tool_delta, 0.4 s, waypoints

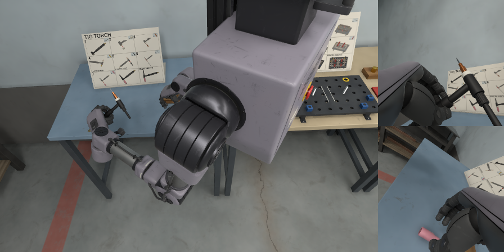R -157 885 848, 0 100 0, -95 0 31, 34, tips 15 22 125, 23 72 125, 5 71 125, -11 40 66, -27 37 60. L -398 752 701, 5 58 81, 55 66 -51, 14, tips 16 -31 124, 22 -60 125, 5 -60 125, -12 -59 122, -30 -55 109. Base. Camera 1803, -6 78 63, 100 7 0

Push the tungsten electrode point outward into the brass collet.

R500500510500500499500t500500500i500500500m500500500r500499500l500500500 L500499499500500500486t505461481i498522490m500512494r499504499l500500500 B500500500
